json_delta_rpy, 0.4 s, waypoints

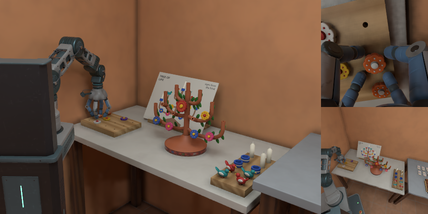R 663 -129 49, 0 0 -100, 99 -14 0, 53, tips 0 -36 158, 36 0 158, 0 36 157, -36 0 158. Base. Camera -1284 -445 712, 95 -2 -30, -2 -100 2

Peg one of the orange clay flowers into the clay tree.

{"arm": {"position": {"x": 0.0, "y": 0.5, "z": -2.6}, "rotation": {"roll": 0.0, "pitch": -0.1, "yaw": 0.0}, "grip": 0.28, "thumb": {"thumb_x": 0.0, "thumb_y": 5.1, "thumb_z": -0.1}, "index": {"index_x": -5.0, "index_y": 0.0, "index_z": 0.0}, "middle": {"middle_x": 0.0, "middle_y": -4.0, "middle_z": 0.0}, "ring": {"ring_x": 5.3, "ring_y": 0.0, "ring_z": -0.1}}, "base": {"forward": 0.0, "left": -0.1, "turn_left": 0.0}}
